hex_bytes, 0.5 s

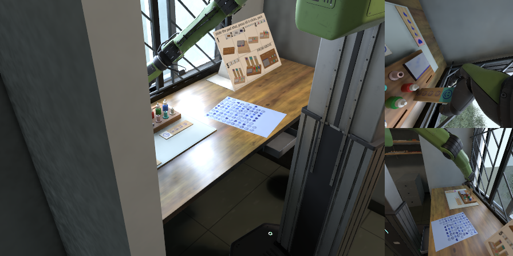R -227 654 1227, -44 81 38, -68 -2 -73, 35, tips 15 12 124, 15 81 125, 7 44 74, -10 40 66. Base. Camera 1552, -1 57 82, 100 2 0

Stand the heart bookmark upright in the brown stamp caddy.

9F894268480D9117FCB7D7FF8438008007BA7FA800800800800800800800800800
